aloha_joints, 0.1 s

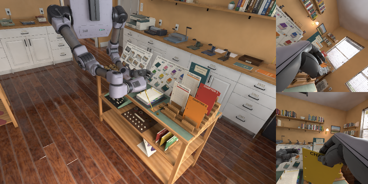R joints 45 -14 54 72 -90 -48, 555 115 349, -41 68 -61, 34 73 59, 0, tips 15 41 123, 21 52 125, 5 51 125, -12 43 56, -28 40 50. L joints -25 -1 98 -126 -42 -146, 421 270 299, 99 -6 8, -5 -99 -14, 21, tips 15 -30 125, 22 -65 125, 5 -65 126, -11 -40 66, -27 -38 59. Torso joints 628. Base. Camera 1229 -410 867, -66 49 -56, 55 83 8
[-0.436, -0.024, 1.708, -2.205, -0.730, -2.542, 0.21, 0.015, -0.030, 0.125, 0.022, -0.065, 0.125, 0.005, -0.065, 0.126, -0.011, -0.040, 0.066, -0.027, -0.038, 0.059, 0.781, -0.251, 0.951, 1.262, -1.575, -0.833, 0.00, 0.015, 0.041, 0.123, 0.021, 0.052, 0.125, 0.005, 0.051, 0.125, -0.012, 0.043, 0.056, -0.028, 0.040, 0.050, 0.628, 0.000, 0.000, 0.000]

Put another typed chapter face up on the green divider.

[-0.384, -0.037, 1.688, -2.484, -0.680, -2.602, 0.21, 0.015, -0.029, 0.125, 0.023, -0.065, 0.125, 0.005, -0.065, 0.126, -0.011, -0.040, 0.066, -0.027, -0.037, 0.059, 0.810, -0.263, 0.891, 1.264, -1.555, -0.863, 0.00, 0.020, 0.075, 0.104, 0.019, 0.033, 0.115, 0.005, 0.036, 0.117, -0.012, 0.042, 0.056, -0.027, 0.040, 0.051, 0.628, 0.000, 0.000, 0.000]
